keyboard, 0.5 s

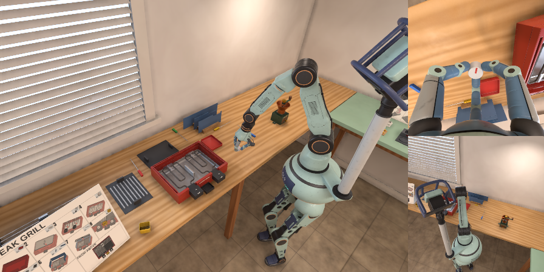R 249 1002 1104, -15 99 4, -99 -15 6, 25, tips 0 -21 145, 17 9 145, -17 10 145. Base. Camera 1103, 3 64 77, 100 -4 0

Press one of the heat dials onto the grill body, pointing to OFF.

> a73 r27 s116 i1 q14 l1 x14
